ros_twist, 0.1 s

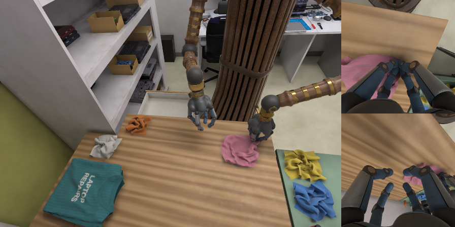R 545 167 930, 12 32 -94, -44 86 24, 46, tips 0 -33 179, 32 0 179, 0 33 179, -33 0 179. L 336 387 801, 1 0 -100, -100 -1 -1, 0, tips 0 9 180, 9 -1 181, -2 -9 180, -12 0 180. Base. Camera 1010 542 1699, -38 -55 -74, -74 66 -11

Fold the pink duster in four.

right_twist: {linear: {x: 0.000, y: 0.000, z: 0.000}, angular: {x: 0.00, y: 0.00, z: 0.00}}
right_gripper: {position: 0.046}
right_thumb: {thumb_x: 0.000, thumb_y: 0.000, thumb_z: 0.000}
right_index: {index_x: 0.000, index_y: 0.000, index_z: 0.000}
right_middle: {middle_x: 0.000, middle_y: 0.000, middle_z: 0.000}
right_ring: {ring_x: 0.000, ring_y: 0.000, ring_z: 0.000}
left_twist: {linear: {x: 0.015, y: 0.004, z: 0.098}, angular: {x: -0.02, y: -0.03, z: -0.09}}
left_gripper: {position: 0.000}
left_thumb: {thumb_x: 0.000, thumb_y: 0.000, thumb_z: 0.000}
left_index: {index_x: 0.000, index_y: 0.000, index_z: 0.000}
left_middle: {middle_x: 0.000, middle_y: 0.000, middle_z: 0.000}
left_ring: {ring_x: 0.000, ring_y: 0.000, ring_z: 0.000}
cmd_vel: {linear: {x: 0.000, y: 0.000}, angular: {z: 0.00}}
